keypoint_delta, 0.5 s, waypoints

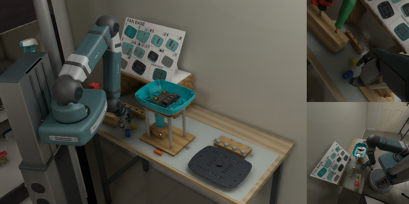R -222 1122 1536, 0 100 0, 44 0 90, 29, tips 15 16 125, 15 77 125, 6 44 75. Base. Camera 1194, -4 54 84, 100 7 0

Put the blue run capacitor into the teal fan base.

R500518500504500507498500493t500506500i500496500m500500500 B500500499
